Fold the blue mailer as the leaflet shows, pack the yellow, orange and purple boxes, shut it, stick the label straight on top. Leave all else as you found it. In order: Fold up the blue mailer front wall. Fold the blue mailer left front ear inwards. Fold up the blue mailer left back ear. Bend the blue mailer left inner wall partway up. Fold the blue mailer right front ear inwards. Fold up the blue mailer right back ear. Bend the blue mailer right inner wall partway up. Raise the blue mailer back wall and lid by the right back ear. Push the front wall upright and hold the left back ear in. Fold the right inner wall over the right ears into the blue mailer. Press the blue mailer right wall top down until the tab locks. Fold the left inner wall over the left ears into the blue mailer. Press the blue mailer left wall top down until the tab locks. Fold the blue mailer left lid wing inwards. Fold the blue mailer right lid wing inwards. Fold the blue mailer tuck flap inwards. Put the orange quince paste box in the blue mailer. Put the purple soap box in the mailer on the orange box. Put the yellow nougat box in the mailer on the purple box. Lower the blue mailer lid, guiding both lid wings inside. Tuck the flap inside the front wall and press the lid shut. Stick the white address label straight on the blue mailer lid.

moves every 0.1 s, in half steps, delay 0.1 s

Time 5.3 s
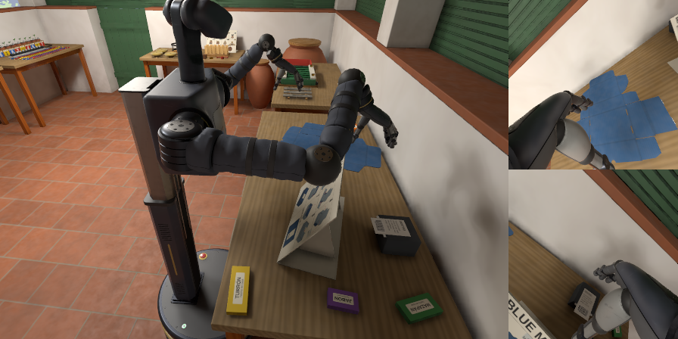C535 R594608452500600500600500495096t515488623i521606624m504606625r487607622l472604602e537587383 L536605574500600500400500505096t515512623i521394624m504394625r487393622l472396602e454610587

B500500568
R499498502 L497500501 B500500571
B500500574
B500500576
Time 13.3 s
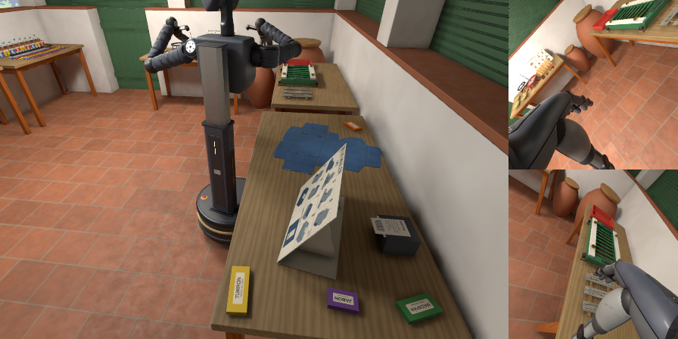C535 R521608773500600500543500590096t515488623i521606624m504606625r487607622l472604602e562587694 L386605767500600500457500410096t515512623i521394624m504394625r487393622l472396602e342610696

B500500428
B500500425
B500500422
B500500420
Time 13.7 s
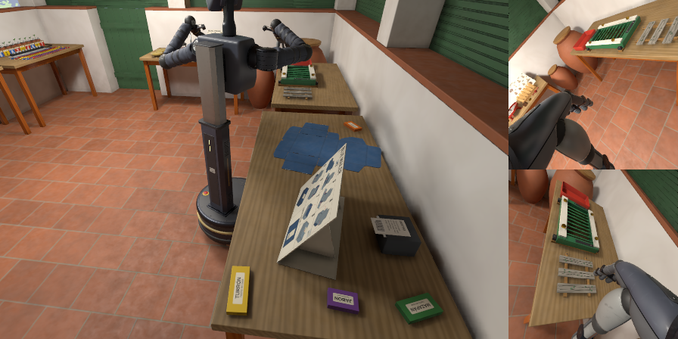C535 R550608756500600500562500579096t515488623i521606624m504606625r487607622l472604602e573587670 L417605780500600500438500422096t515512623i521394624m504394625r487393622l472396602e359610721

B500500419
L501500498 B500500418
L501500498 B500500417
B500500416
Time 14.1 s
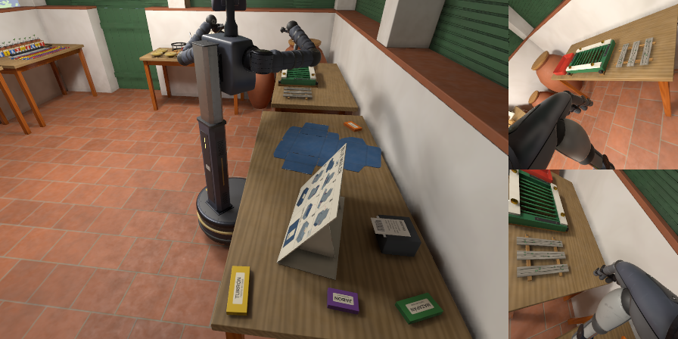C535 R578608729500600500580500561096t515488623i521606624m504606625r487607622l472604602e579587640 L455605786500600500420500440096t515512623i521394624m504394625r487393622l472396602e384610743

B500500416
B500500417
B500500418
B500500419
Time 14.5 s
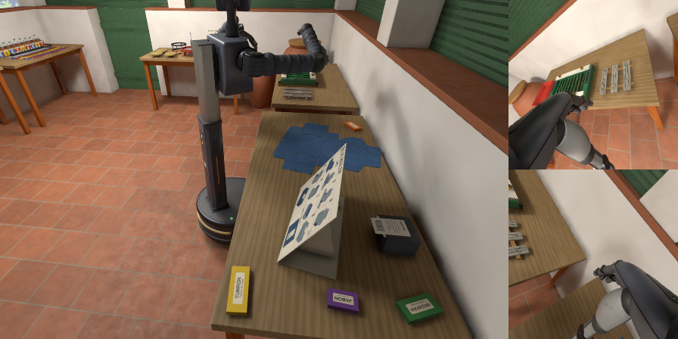C535 R599608695500600500592500538096t515488623i521606624m504606625r487607622l472604602e577587609 L495605782500600500407500462096t515512623i521394624m504394625r487393622l472396602e415610759

B500500421
B500500424
B500500426
B500500429
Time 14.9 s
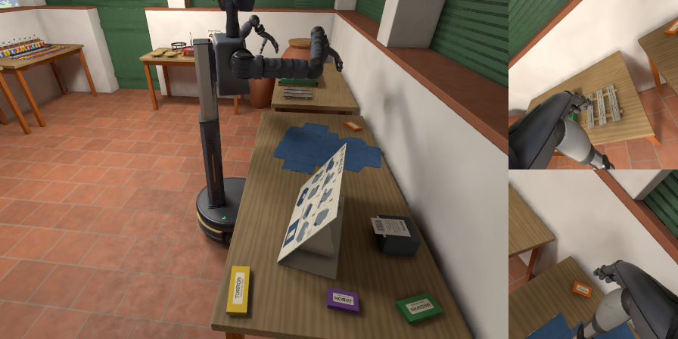C535 R610608660500600500599500514096t515488623i521606624m504606625r487607622l472604602e567587581 L530605769500600500401500486096t515512623i521394624m504394625r487393622l472396602e447610766

B500500433
B500500437
B500500440
L497498501 B500500444
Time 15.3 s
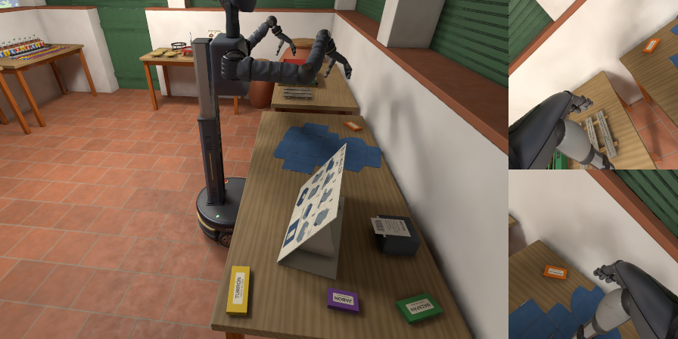C535 R612608627500600500600500493096t515488623i521606624m504606625r487607622l472604602e554587560 L557605751500600500400500507096t515512623i521394624m504394625r487393622l472396602e475610766

B500500449
B500500455
L499500502 B500500460
B500500464
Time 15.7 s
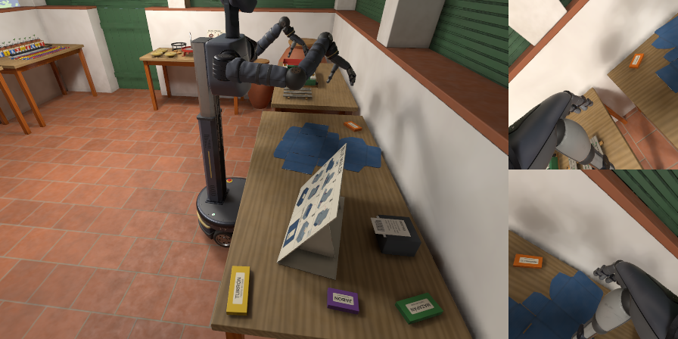C535 R609608603500600500597500477096t515488623i521606624m504606625r487607622l472604602e541587546 L574605733500600500403500523096t515512623i521394624m504394625r487393622l472396602e496610761

R499500502 B500500469
B500500476
B500500482
R501498503 L499500502 B500500487
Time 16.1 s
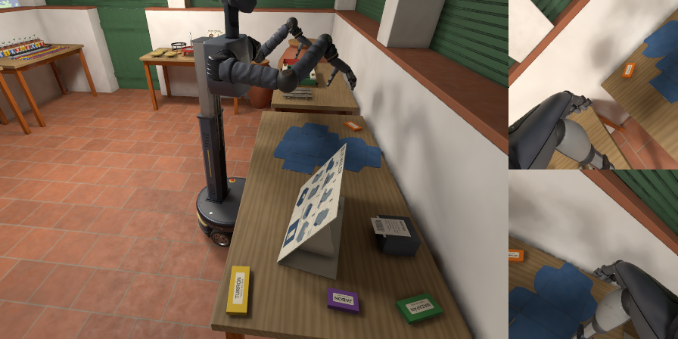C535 R606608588500600500595500468096t515488623i521606624m504606625r487607622l472604602e532587538 L583605722500600500405500532096t515512623i521394624m504394625r487393622l472396602e508610757

L498500503 B500500493
hold
R499500502
hold
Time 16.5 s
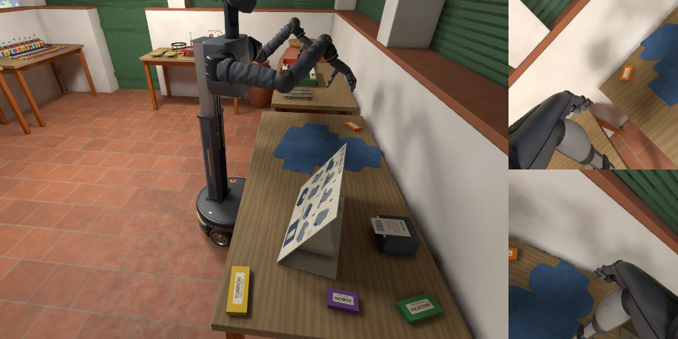C535 R604607585500600500594500466096t515488623i521606624m504606625r487607622l472604602e530587537 L586605719500600500406500535096t515512623i521394624m504394625r487393622l472396602e511610756

hold
hold
hold
Li498500500m500512501r500507501l500501501
Li496500500m500543488r500533498l502518507
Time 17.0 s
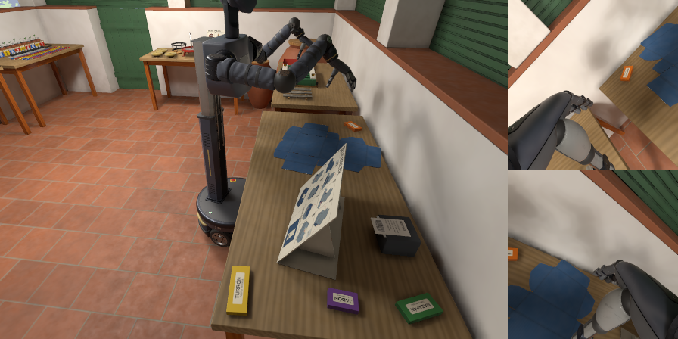C535 R604608585500600500594500466096t515488623i521606624m504606625r487607622l472604602e530587537 L585605719500600500406500535096t515512623i521394624m504394625r487393622l472396602e511610756

Li495500500m501558464r502561474l505549500
Lm502541455r502553453l507561474
Li498500500m502517467r504527453l505541452
Lm501504487l503514463
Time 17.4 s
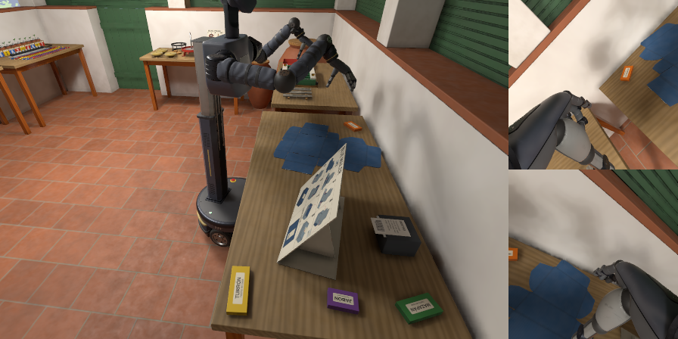C535 R604608586500600500594500466096t515488623i521606624m504606625r487607622l472604602e530587537 L585605719500600500406500534072t515512623i516396624m505454585r490458585l478457589e511610756

Lm500502493r500501492l500500484
Lr500500498l500499496
Rm500499500 Lm500500497r500500498l500499497
Ri498500500m500488501r500494501l500499500 Lr500500498
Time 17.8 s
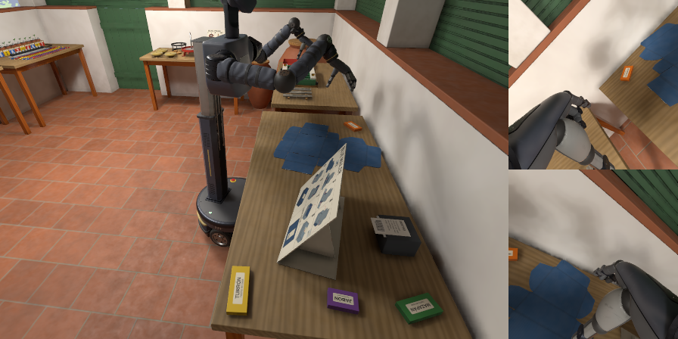C535 R604608585500600500594500466096t515488623i521606624m504606625r487607622l472604602e530587537 L585605719500600500406500535072t515512623i515394624m506457575r490460569l478461562e511610756

Ri496500500m500457488r500467498l502482507 Lr500500498
Ri495500500m502443464r502439474l505451500
Rm502459455r502447453l507439474 Lr500499499
Ri498500500m502483468r504473453l505459452
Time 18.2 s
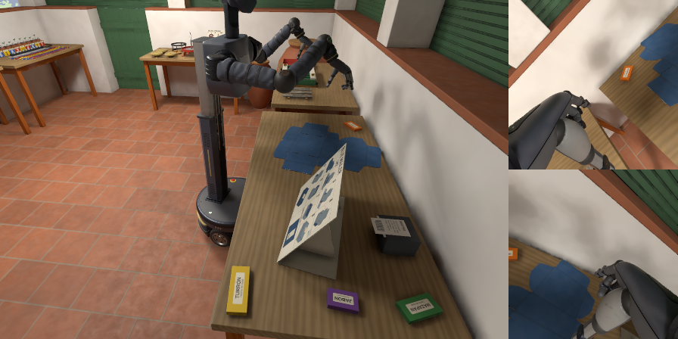C535 R604607585500600500594500466075t515488623i516605624m505552600r487553606l474565607e530587537 L585605719500600500406500535072t515512623i515394624m506457574r490460567l478461560e511610756

Rr502494474l503486463 Lr500500499
Rm500498493r500499492l500500483
Rr500500495l500501494
R498510499500496500500t500501500i500499500m500500497 L499514486500502500500t500493502i500507502
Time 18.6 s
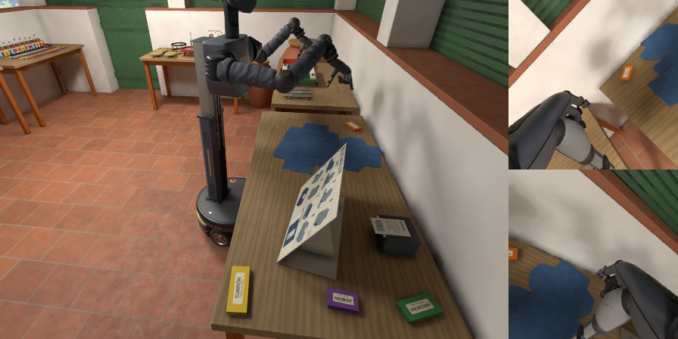C535 R604607585500600500594500466072t515488623i515605624m506543576r490540569l478538562e530587537 L585605719500600500406500535072t515512623i515394624m506457574r490460566l478461560e511610756

R493530496500490500500t500508502i500492502m500500498r500500497l501501498 L496546459498506499500t500488502i500511502
R488546493500486500500t500502501i500499501m500500499l501500500 L493570436497508501500t500489501i500512501
R488552493500484500500t500502501i500499501 L493574429497508501500t500490499i500511495
R488554493500484500500 L493572429497510501500t500492494i500510490
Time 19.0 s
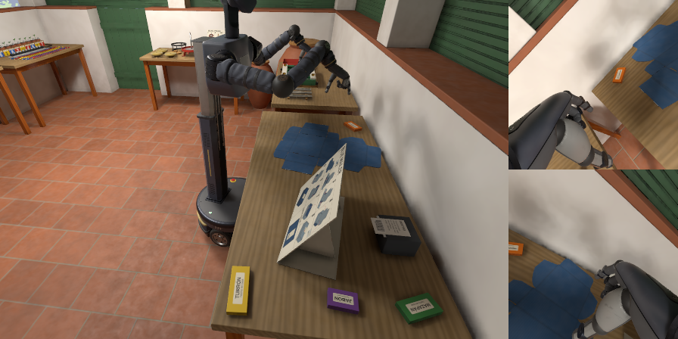C535 R603615585500600500596500473066t515492624i515602625m506543574r490540566l479539559e528591534 L585616709500600499408500539053t515500625i515408626m506457574r490460566l478461560e509613755

R487554495500484500500 L491572428497510498500t500490488i501512483
R487554495500482500500 L489572428497508498500t501489484i501509487
R488554493500482500500 L489570428497508498500t500495491i500503493e496500500
R488554493502484501500 L488568426498508499500t499497495i499499500l501500499
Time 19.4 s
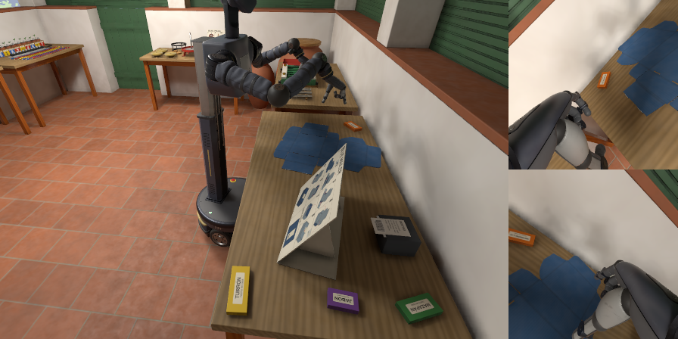C535 R600627583500600499599500487064t515492624i515600626m506543574r490540566l479539560e524599529 L583632693500600497411502545032t516486611i516423608m506457574r490460566l478461560e506617754

R488554493502484501500e475524476 L487566423498506499500t499495498i500503499m500500499r500500499
R488556493500482500500 L484566424497506498500t500499498i500501499m501500500r500500501
R488556493500482500500 L482564424497506498500t500497499i500503499m500500499r500499500
R487556495500482500500 L478562422497506498500t501500499i500499500m500500501r500500501e535518483
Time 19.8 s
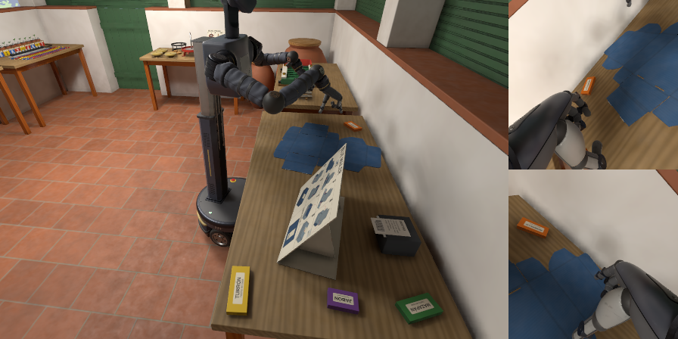C535 R597639582500600500600500500064t515492624i515600626m506543574r490540566l479539560e519605524 L579648676500600495413503550028t515483608i516424607m507457574r490460566l479461559e510615754

R487556495500482500500 L478562422498506496500e532546470
R486558492500482500500 L477560421498506496500e519572456
R486556492501482498500 L470558420499506497500e506586443
R486556492501482498500 L466558420499506497500e496588435
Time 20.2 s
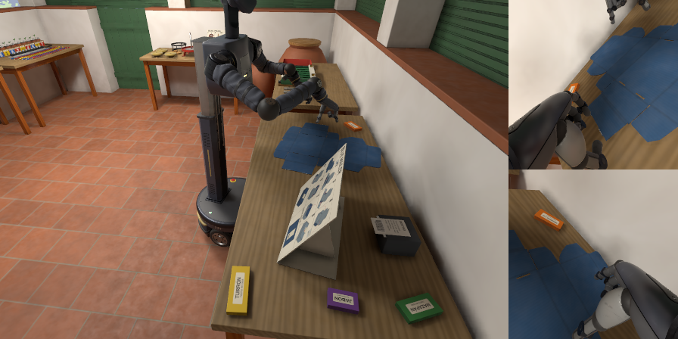C535 R595652581500600500599500514064t515492624i515600626m506543574r490540566l479539560e513611521 L574661659502600494416505554028t516483607i516423607m506457575r490460566l479461559e516624748

R485558494500482500500 L461556419499504497500
R488558493500482500500 L459554423499504497500
R488556493500482500500 L457552424499504497500
R487556495502484501500 L454550424499504497500
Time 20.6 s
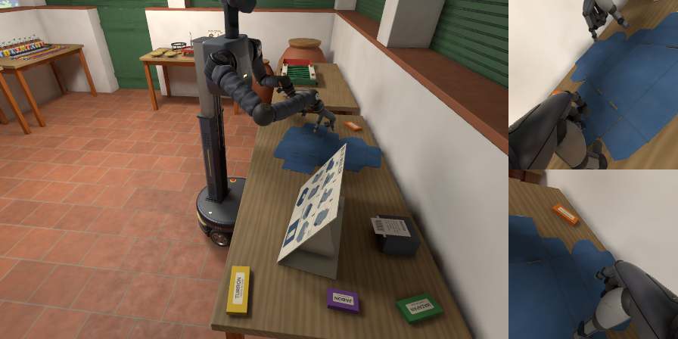C535 R592665579500600500596500528064t515492624i515600626m506543574r490540566l479539560e508616519 L565673641504600494418507557028t516483607i516423607m506457575r490460566l479461559e514643733

R487554495502484501500 L449548424499504497500
R488554493500482500500 L446546427500502496500
R488554493500482500500 L443544427500502496500
R488550493500486500500e490508497 L444540433
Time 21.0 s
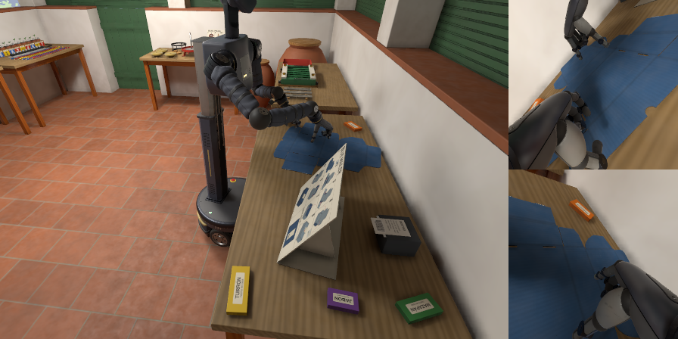C535 R589677578500600500591500540064t515492624i515600626m506543574r490540566l479539560e505620518 L554684624507600494419509558028t516483607i516423607m506457575r490460566l479461559e506655718

R490542497500488500500 L451532446501500498500
R494536499500490500500 L464522463501500498500
R496538500 L484510484
R498538499
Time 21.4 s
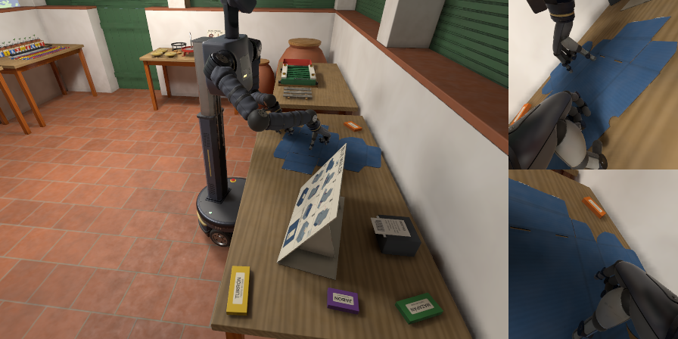C535 R587687577500600500588500548064t515492624i515599626m506543574r490540566l479539560e503622519 L544690614508600494420510559028t516483607i516423607m506457575r490460566l479461559e497660707

R502534501 L502500501
R502524501
R497522498t500504501i500501500r500501500
Rt500509502i500495501m500500498r500501498l500501498 L503502499500500500500
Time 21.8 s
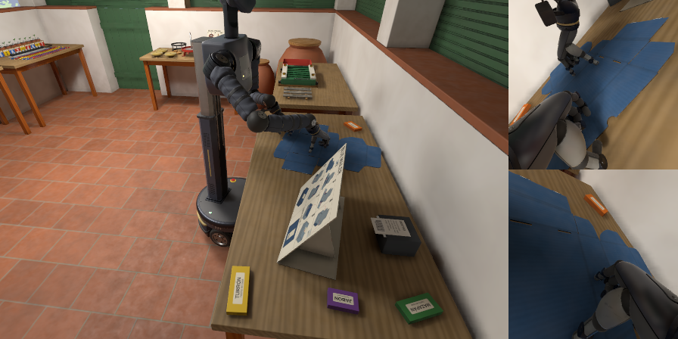C535 R587691577501600501588499548066t515490624i515598626m506543574r490540566l479539560e503624520 L544690614508599494420510559028t516483607i516423607m506457575r490460566l479461559e497660707

R498522499t501514503i501490502m500500497r500500497l500500497
Rt501516503i501488502m500500497r500500497l501500497
Rt501513503i501491502m500500497r500500497l501500498
Rt501510502i501495501m500500497r500500497l501501498 L504500500
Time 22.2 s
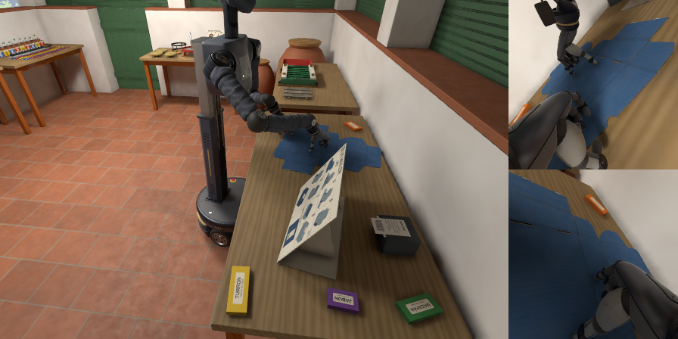C535 R587690577501600501588498548065t514491624i514598626m506543571r490540563l479539556e503624520 L544690614508599494420510559028t516483607i516423607m506457575r490460566l479461559e497660707

Rt501508502i501497501m501500497r500500497l500500498 L507502500
Rt501507502i501498501m501500497r500501498l500500498
Rt501506501i501499500m500501499l500501499
Rt501507502i501498501m500500501r499501500l500501500
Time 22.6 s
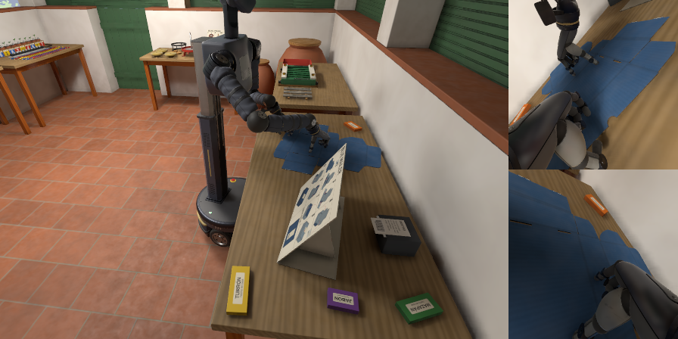C535 R587691577501600501588499548065t514490624i515597626m507544567r491541560l479540554e503624520 L544690614508599494420510559028t516483607i516423607m506457575r490460566l479461559e497660707

Rt501512502i501494501m500500501
Rt501512503m500500498r500501498l500501499 L505502499
Rm500500497l500501498 L508518498
Rt501509502i501496501r500501498 L514532496
Rt501507502i501498501 L517526494
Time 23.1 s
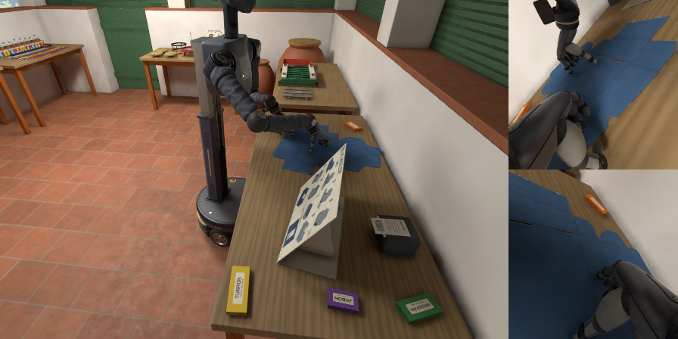C535 R587690577501600501588498548065t514491624i514598626m507544566r490542558l478541553e503624520 L545692614509599494420510559028t516483607i516423607m506457575r490460566l479461559e497660707

Rt501506501i501499500m500500501r500500501l500499501 L520510493
Rt501504501i501500500m500500503r500499503l500499502 L520506493
Rt501508502i501496501l501499502 L520506493498502499500
Rt501510502i501495501m500500501r499500500l501500500 L514502496491500488500
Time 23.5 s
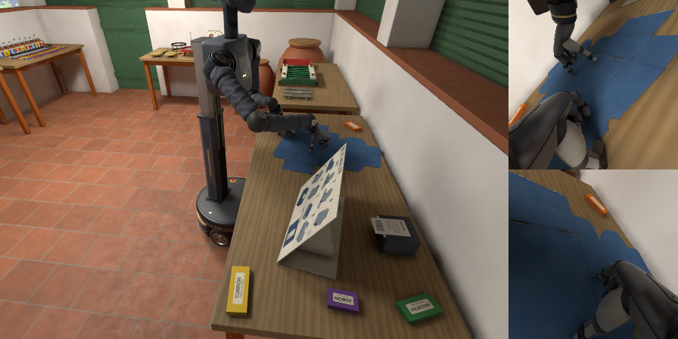C535 R587691577501600500588499548065t514490624i515597626m507544566r490541559l478541553e503624520 L548694612508599494420510559029t516483607i516423607m506457575r490460566l479461559e499661705

Ri501496501m500501498r500501498 L509498501482498476500t499498499e473488530
Rl500501499 L506496501479500469500
R498522496i501497501 L505494499479502469500
Rt502508502i501498500 L507490500479500469500t498497499
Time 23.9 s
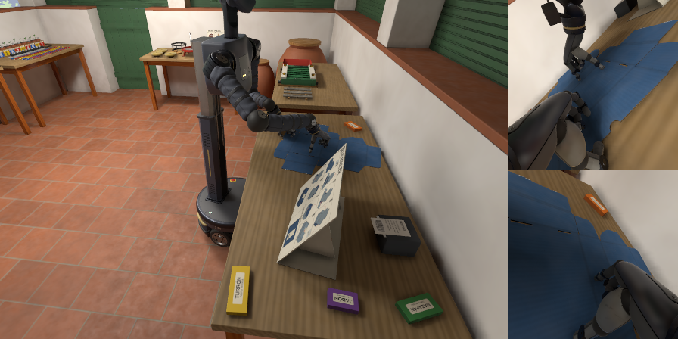C535 R588691577501600500588499548065t514491624i514597626m507545566r490542559l479541553e503624520 L549692612522596484422527557030t517485607i516423607m506457575r490460566l479461559e494659711

Rt501507502i501499500m500500501 L507486500477500468500
Rt501505501i501499500r500500501l500499501 L505480499481500473500t498496498
Ri501500500m500499502r500499502l500499502 L509472496484500479500
Rt502506502i502499501m500499502 L521462492t498496498
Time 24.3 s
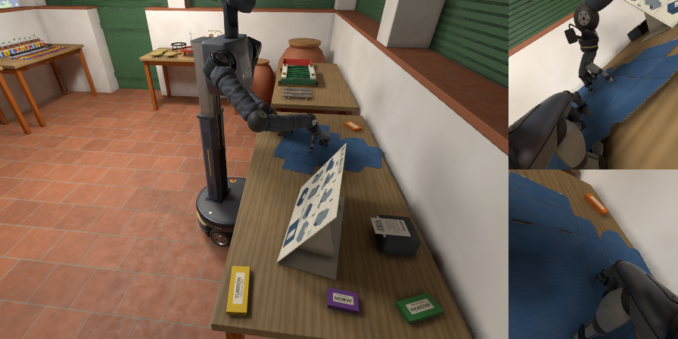C535 R588691577501600500588499548064t514492624i513597626m507545566r490542559l478541553e503624520 L549689613541586470431551551030t516484607i516423607m506457575r490460566l479461559e482656714

Rt502505501i502500500 L530456488t499496498
Rt502504501m500500501r500500501 L541456482502500504500
Rt503506501i502496501 L548462477507500509500
Rt503504501i502497501 L560474468511500516500t501498499
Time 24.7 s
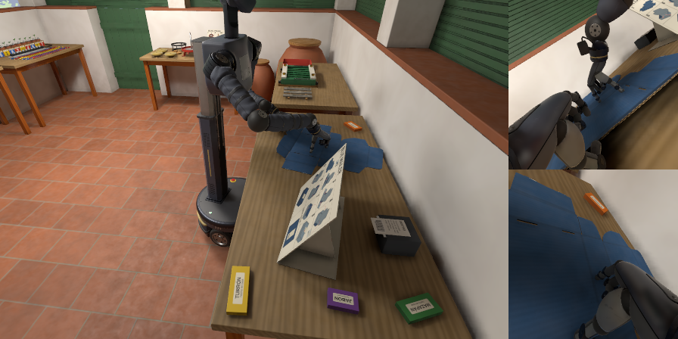C535 R588690577501600500588500548064t512493624i513600625m507544568r490541561l478540555e503624520 L554681611544584468432554550028t514482606i516423607m506457575r490460566l479461559e486657713

Rt504502501i502498501 L572490464516500523500e614516451
Rm500500501l501500501 L576504466518502524500
Rt504501501i502499501m500500502r500500501 L572512468516502521500t500500499
Rm500500502r500500502l500499502 L565518473511500513500t500501500
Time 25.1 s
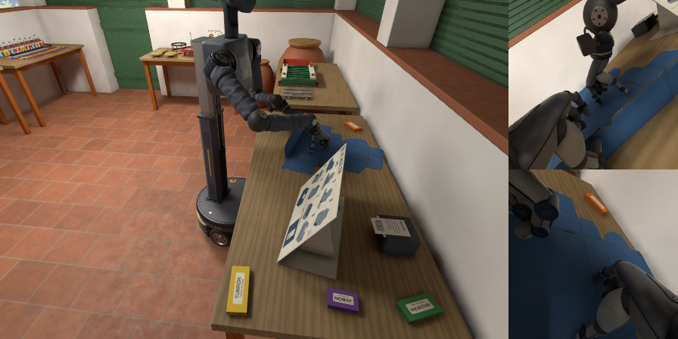C535 R588690577500600500588500548063t512493624i514600625m507544569r490541561l479540555e503624520 L566678605530593477426538555026t516481606i516423607m506457575r490460566l479461559e508660704

Rt503500500i501500500m500500502l500499502 L557526478
Rt503504501i501496501 L544528484
Rt503509502i501492502m500500499r500500499l500500499 L528524491
Rm500500497r500500497l501501498 L516514496t499501500
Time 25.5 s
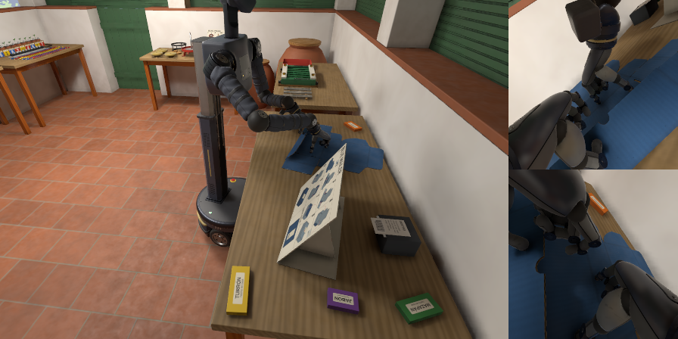C535 R588690577500600500588500548063t511493624i514599626m507544571r490541563l479539557e503624520 L577683600525595482424531557027t517482606i516423607m506457575r490460566l479461559e517660696

Rt504508502i502494501l501501498 L510510499
Ri502496501m500500497r499500497l501501498 L493496505
Rt505506502m500500497l500500498 L470480512
Rt504506502r500501498l500500498 L448478521
